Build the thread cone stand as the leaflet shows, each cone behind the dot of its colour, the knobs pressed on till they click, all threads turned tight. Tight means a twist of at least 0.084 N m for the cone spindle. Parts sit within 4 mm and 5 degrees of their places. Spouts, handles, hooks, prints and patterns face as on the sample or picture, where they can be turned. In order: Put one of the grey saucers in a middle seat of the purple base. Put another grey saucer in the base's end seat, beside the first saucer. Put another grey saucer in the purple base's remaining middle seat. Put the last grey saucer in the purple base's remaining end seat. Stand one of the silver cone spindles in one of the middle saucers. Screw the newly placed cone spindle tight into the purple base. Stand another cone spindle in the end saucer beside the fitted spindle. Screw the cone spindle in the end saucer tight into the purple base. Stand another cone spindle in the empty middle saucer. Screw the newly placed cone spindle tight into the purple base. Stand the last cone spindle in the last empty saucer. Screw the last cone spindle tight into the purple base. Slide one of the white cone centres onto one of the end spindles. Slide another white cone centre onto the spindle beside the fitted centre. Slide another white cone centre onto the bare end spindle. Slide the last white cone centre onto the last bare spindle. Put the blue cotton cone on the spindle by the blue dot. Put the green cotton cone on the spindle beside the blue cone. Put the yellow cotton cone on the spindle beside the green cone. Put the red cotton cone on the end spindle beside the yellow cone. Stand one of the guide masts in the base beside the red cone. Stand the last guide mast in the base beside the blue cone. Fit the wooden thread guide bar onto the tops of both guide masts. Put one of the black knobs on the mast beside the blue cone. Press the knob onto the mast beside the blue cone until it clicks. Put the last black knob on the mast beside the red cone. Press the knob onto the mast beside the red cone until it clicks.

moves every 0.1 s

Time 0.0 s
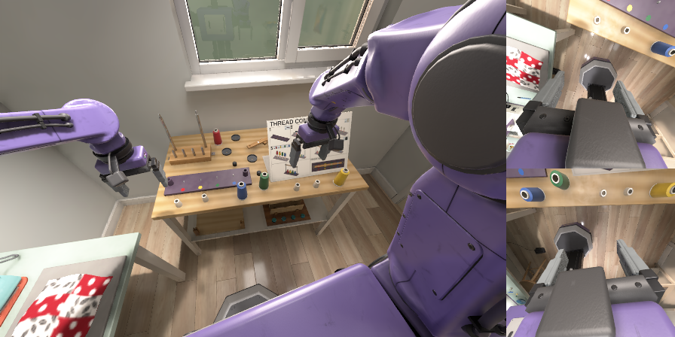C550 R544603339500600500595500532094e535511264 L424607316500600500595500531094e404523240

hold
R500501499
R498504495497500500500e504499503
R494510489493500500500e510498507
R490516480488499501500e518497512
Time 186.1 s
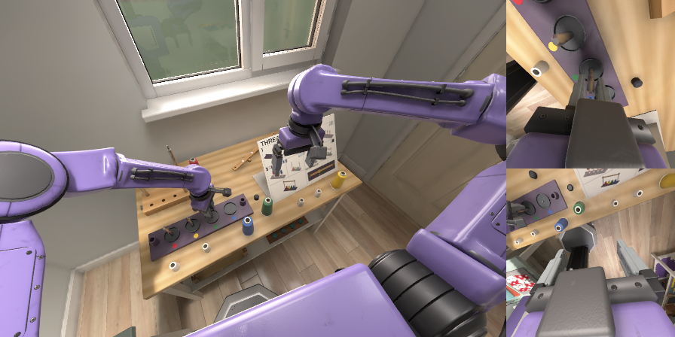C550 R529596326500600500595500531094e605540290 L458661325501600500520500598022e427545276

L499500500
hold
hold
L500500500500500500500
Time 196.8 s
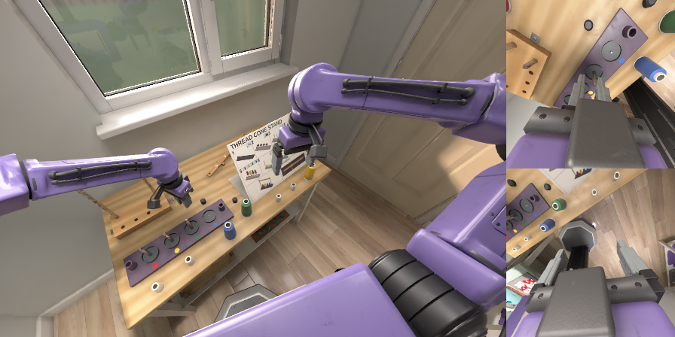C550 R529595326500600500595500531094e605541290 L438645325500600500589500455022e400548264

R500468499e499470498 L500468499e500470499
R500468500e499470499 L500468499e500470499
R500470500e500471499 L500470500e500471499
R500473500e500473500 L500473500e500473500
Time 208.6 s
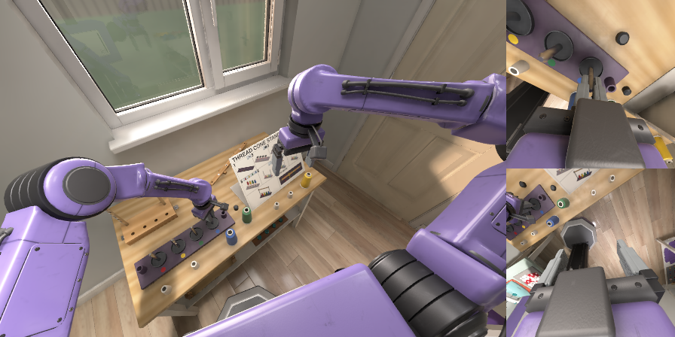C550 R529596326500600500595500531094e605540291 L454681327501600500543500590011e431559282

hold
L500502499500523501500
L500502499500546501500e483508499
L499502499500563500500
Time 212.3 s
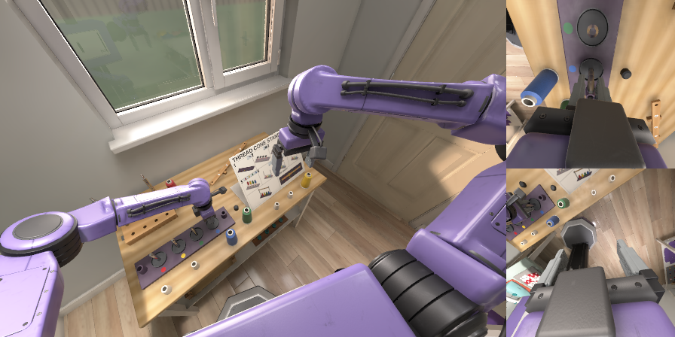C550 R529596326500600500595500531094e605540290 L454682327500600500452500588022e401589273

L500499500500488500500
L500499500500466500500e502497502
L500499500500445500500
L500500500500434500500
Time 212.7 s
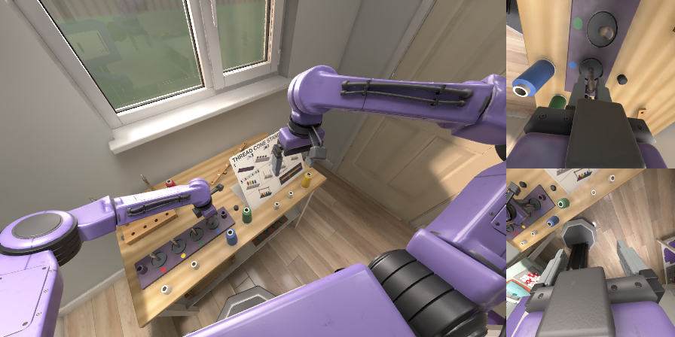C550 R529596326500600500595500531094e605540290 L454682327500600500434500575022e402588273

L500500500500430500500e504490504
L500500500500429500500
L499500500500428500500
L499500500500428500500e505489504
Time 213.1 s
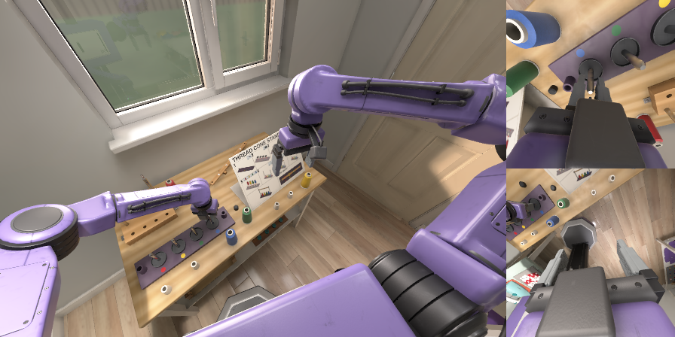C550 R529596326500600500595500531094e605540290 L454682327500600500400500495022e403583275

L500500500500429500500
L500500500500429500500
L500499500500429500500e507486504
L500500500500428500500
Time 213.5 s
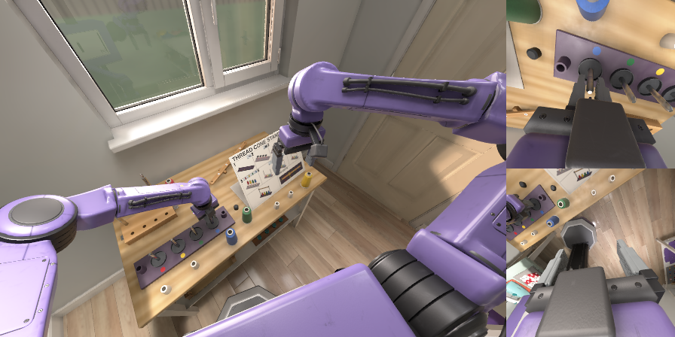C550 R529595326500600500595500531094e605539290 L454681327500600501436500423022e406578277

L500500499500428500500e508489504
L500500500500429500500
L499499500500429500500
L500500500500429500500e513485505
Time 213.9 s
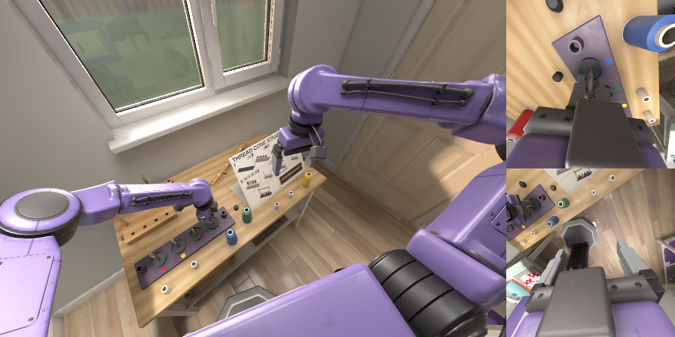C550 R529596326500600500595500531094e605540290 L454681327500600500514500401022e409575278

L500500500500428500500
L500500500500428500500
L499500500500428500500e515485504
L500499500500429500500
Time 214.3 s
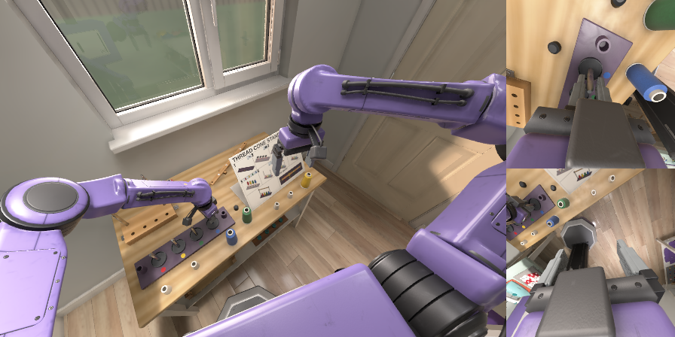C550 R529596326500600500595500531094e605540290 L454682327499600500576500435022e415569280

L500499500500429499500
L500499500500429499500
L500500500500429500500e521485503
L500500500500429500500
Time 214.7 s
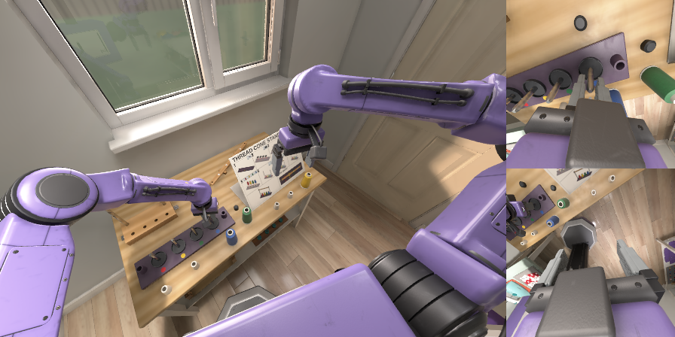C550 R529596326500600500595500531094e605540290 L454681327500600500597500523022e421564281

L500500500500429500500
L499499500500428500500
L499500500500428500500e524489501
L500500500500429500500
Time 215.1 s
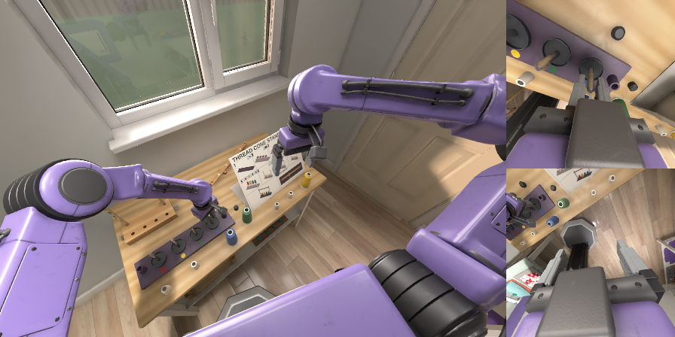C550 R529596326500600500595500531094e605540290 L454681327500600500549500587022e430559282

L500500500500429500500
L500500500500429500500
L500500500500429500500
L500499500500429500500e524495499
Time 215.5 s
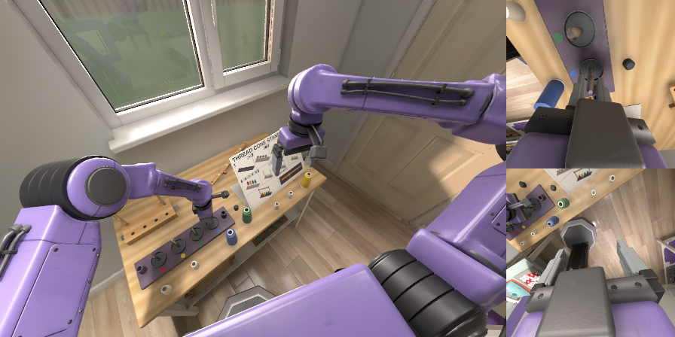C550 R529596326500600500595500531094e605540290 L454681327500600500478500598022e439557282

L500499500500441500500
L500499500500463500500
hold
hold
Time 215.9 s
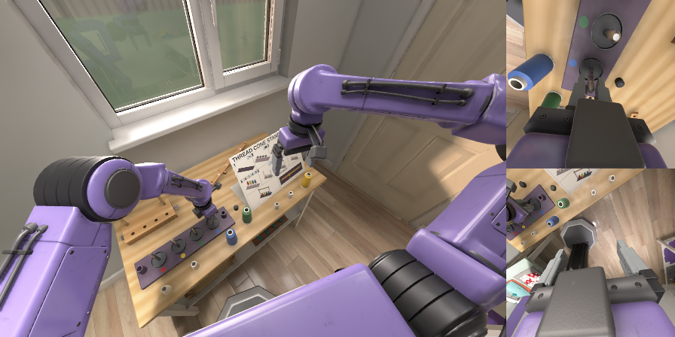C550 R529596326500600500595500531094e605540290 L454681327500600500425500566022e444556282

hold
hold
L500500500500501500478
hold
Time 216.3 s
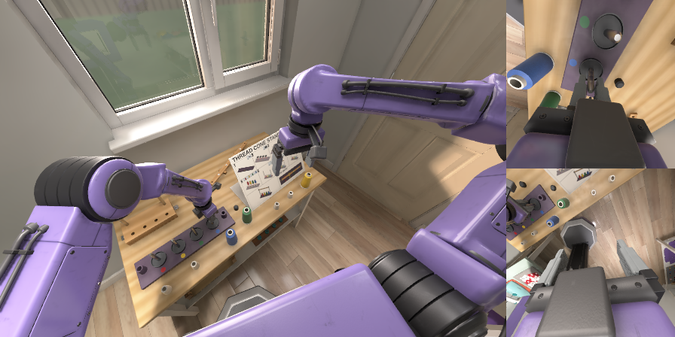C550 R529596326500600500595500531094e605540290 L454681327500600500425500566012e444556282

hold
hold
L500500500500504500500
L500500500500523500500
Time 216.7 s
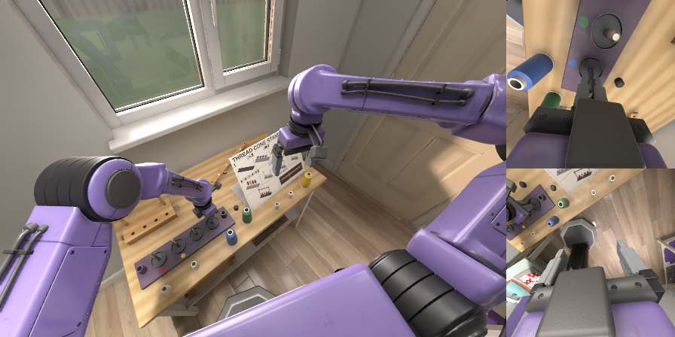C550 R529596326500600500595500531094e605540290 L454681327500600500427500568011e444556282

L500501499500545500500
L500501499500561500500e476504501
L500501499500568500500
L500501499500571500500
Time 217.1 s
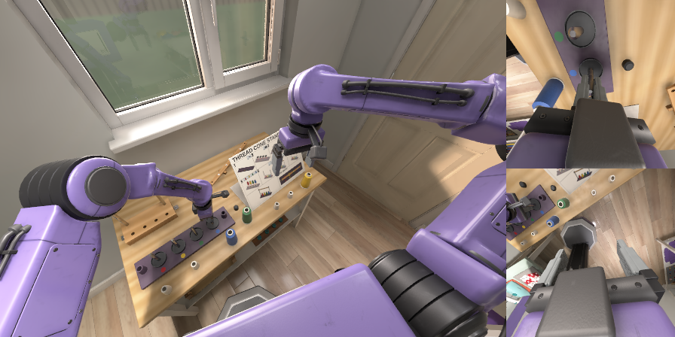C550 R529596326500600500595500531094e605540290 L454681327500600500486500599011e438557282

L500501499500572500500
L500501499500572500500e469511499
L500501499499571500500
L500501499499571500500
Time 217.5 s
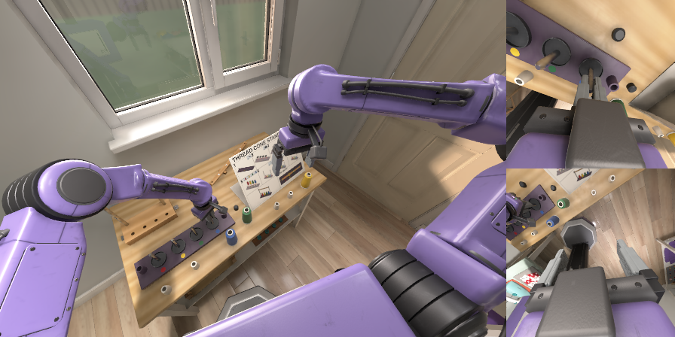C550 R529596326500600500595500531094e605540290 L454681327500600500564500577011e429560282

L500500499499571499500
L500501499499572500500
L500501499499572500500e474517496
L500501499499571500500
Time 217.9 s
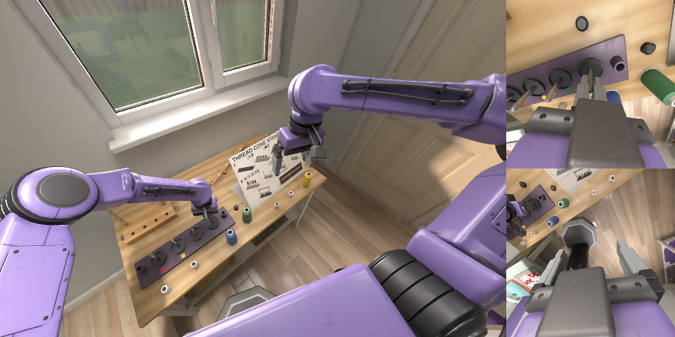C550 R529596326500600500595500531094e605540290 L454681327500600500600500505011e421564281

L500501499499571500500
L500501499499571500500e479518495
L500500499499572500500
L500500499499571500500
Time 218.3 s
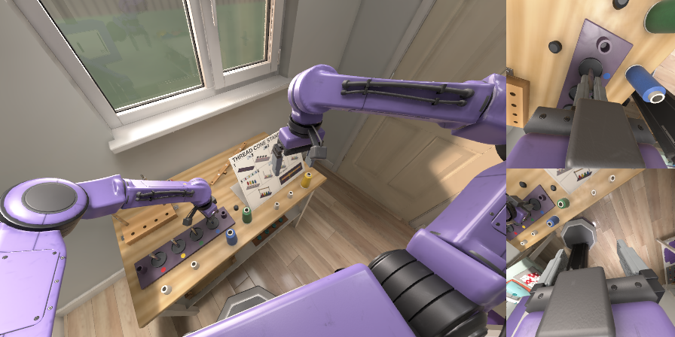C550 R529596326500600500595500531094e605540290 L454681327500600500571500430011e413570279

L500500499500571500500e484518495
L500500499500571500500
L500501499500572500500
L500500499500572501500e488517495
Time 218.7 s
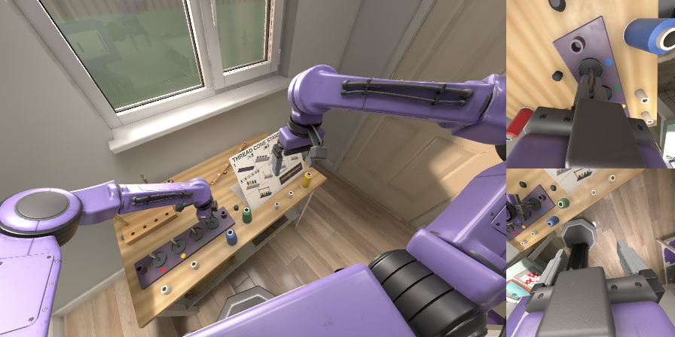C550 R529596326500600500595500531094e605540290 L454682327500600500496500400011e409575278

L500500499500572500500
L500500499500571500500
L500500500500571500500e493514496
L500500500500571500500
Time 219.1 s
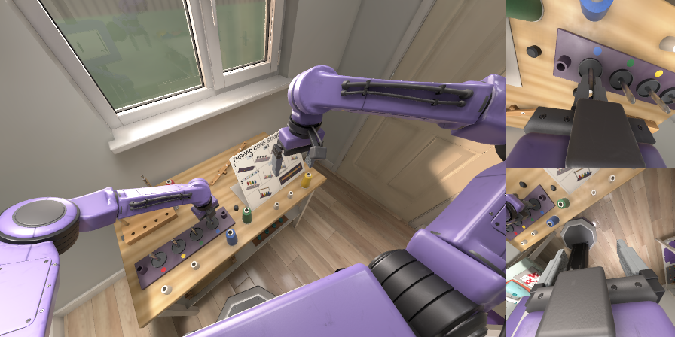C550 R529596326500600500595500531094e605540290 L454682327500600500424500435011e405580276

L500500500500571500500e493514495
L500500500500571500500
L500500500500572500500e492513494
L500500500500572500500
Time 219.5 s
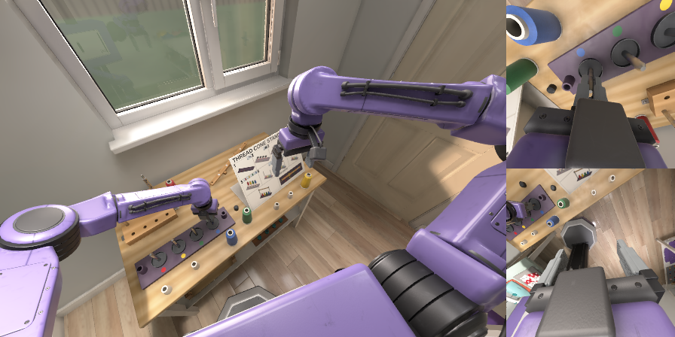C550 R529596326500600500595500531094e605540290 L454682327500600500401500512011e403584275

L500500500500572500500
L500500499500571500500e495512495
L500500499500567500500
L500500499500548500500
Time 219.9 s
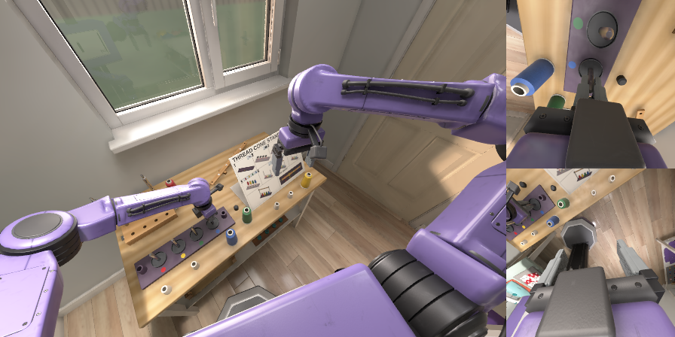C550 R529596326500600500595500531094e605540290 L454682327500600500440500580011e402588273

L500500499500527500500
hold
hold
hold
hold
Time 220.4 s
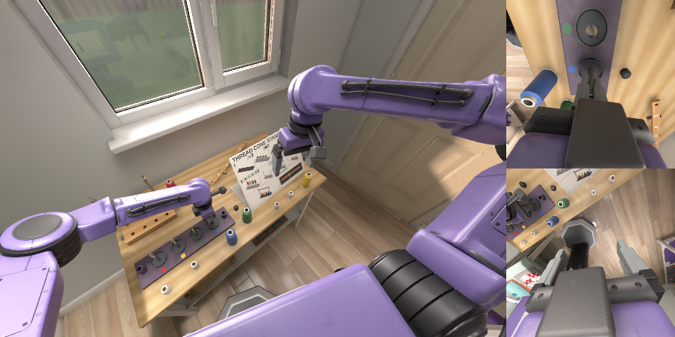C550 R529596326500600500595500531094e605540290 L454682327500600500452500588011e401589273

L500500500500500500511
hold
hold
L500500500
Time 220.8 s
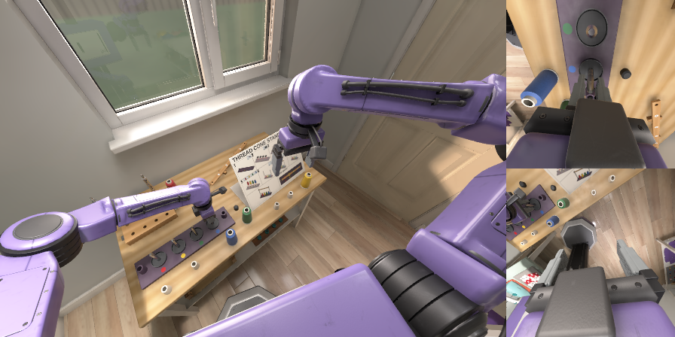C550 R529596326500600500595500531094e605540291 L454682327500600500452500588022e401589273

L500500500500488500500
L500500500500467500500e501498501
L500500500500447500500
L500500500500436500500
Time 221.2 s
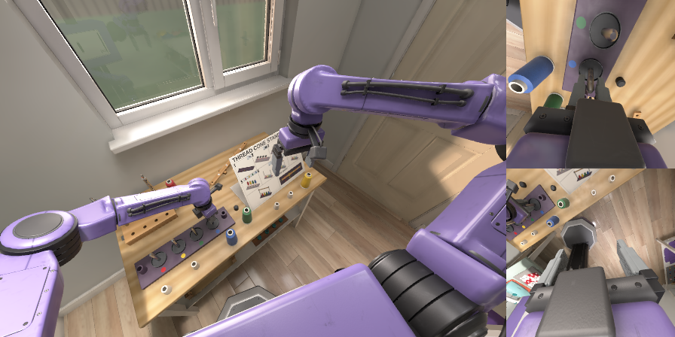C550 R529596326500600500595500531094e605540290 L454682327500600500429500570022e402588273

L500500500500432500500e503490503
L500499500500431500500
L500500499500431500500
L500500500500431500500e504489503
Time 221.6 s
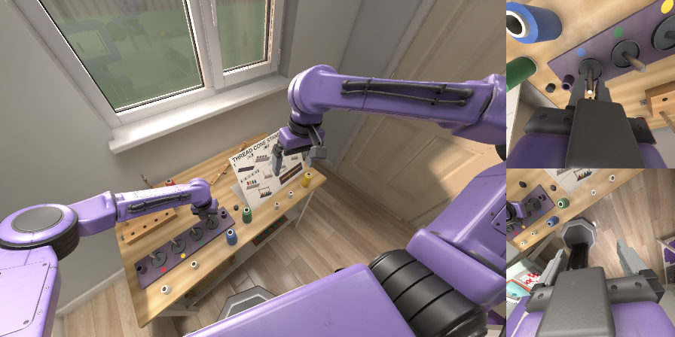C550 R529596326500600500595500531094e605540290 L454682327500600500401500489022e403584275

L500500500500431500500
L500500500500431500500e506490504
L500499500500432500500
L500500500500432500500e509488505
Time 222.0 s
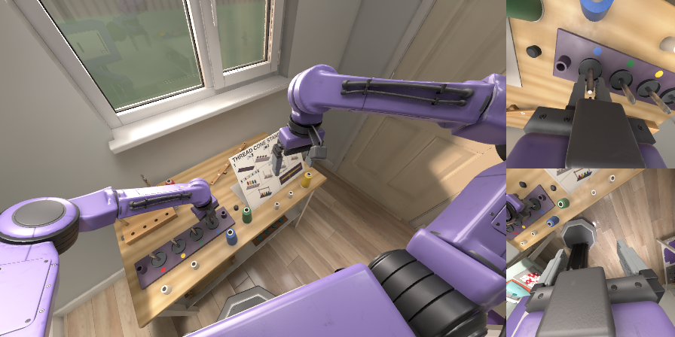C550 R529596326500600500595500531094e605540290 L454682327500600500439500421022e405580276

L500500500500432500500
L500500500500431500500e508489504
L500499500500431500500
L500499499500431500500
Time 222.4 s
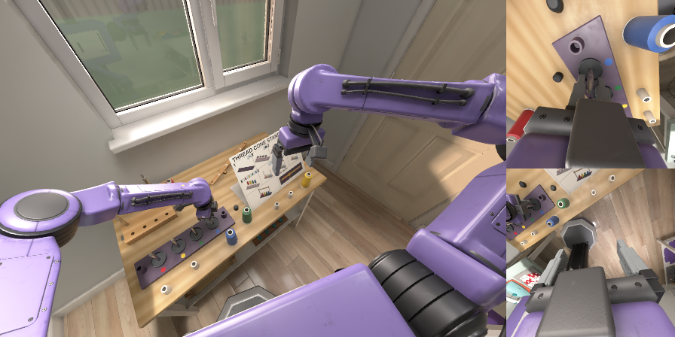C550 R529596326500600500595500531094e605540290 L454682327500600500514500401022e408576278

L499500499500431500500e512486505
L500500500500431500500
L500500500499431500500
L500500500499432500500e515486504
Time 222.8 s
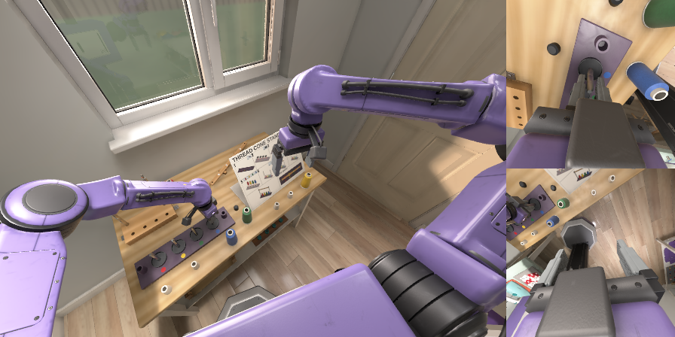C550 R529596326500600500595500531094e605540290 L454682327500600500574500433022e413571279

L500499500500432500500
L500500500500432500500
L500499500500431500500e518485503
L500500500500431500500
